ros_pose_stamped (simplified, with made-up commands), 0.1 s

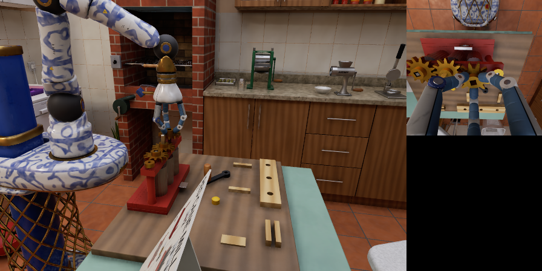R 415 16 207, 1 -1 -100, 48 88 -1, 22, tips 0 -19 146, 14 9 146, -18 10 146. Base. Camera 688 -783 496, -18 92 -35, 98 20 1
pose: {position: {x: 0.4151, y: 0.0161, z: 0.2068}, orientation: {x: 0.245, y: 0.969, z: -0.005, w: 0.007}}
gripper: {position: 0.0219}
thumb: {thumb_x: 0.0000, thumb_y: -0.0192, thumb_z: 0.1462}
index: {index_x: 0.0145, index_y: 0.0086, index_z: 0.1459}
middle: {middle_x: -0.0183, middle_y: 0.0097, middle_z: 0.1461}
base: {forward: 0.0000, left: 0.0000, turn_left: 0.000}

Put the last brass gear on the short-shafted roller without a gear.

pose: {position: {x: 0.4146, y: 0.0161, z: 0.2030}, orientation: {x: 0.243, y: 0.970, z: -0.007, w: 0.010}}
gripper: {position: 0.0069}
thumb: {thumb_x: 0.0000, thumb_y: -0.0050, thumb_z: 0.1394}
index: {index_x: -0.0018, index_y: -0.0009, index_z: 0.1362}
middle: {middle_x: -0.0001, middle_y: -0.0030, middle_z: 0.1352}
base: {forward: 0.0001, left: -0.0001, turn_left: 0.000}
